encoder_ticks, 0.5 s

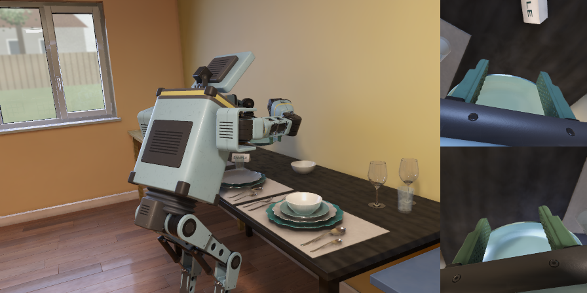R joints 114 13 -69 64 -103 101 146, 627 -84 164, 2 6 -100, -99 13 -1, 65. L joints 131 12 -105 55 -72 84 123, 650 104 165, 0 -5 -100, 99 -13 0, 64. Torso joints 361. Base. Camera -1095 -1106 566, 75 63 -21, 63 -77 -7
3341,2196,1263,2777,875,3198,3706,65,3538,2185,859,2669,1228,3008,3450,64,361,0,0,2048

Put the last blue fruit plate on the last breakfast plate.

3344,2189,1270,2778,883,3192,3694,64,3543,2187,867,2683,1240,3006,3472,64,361,0,0,2048
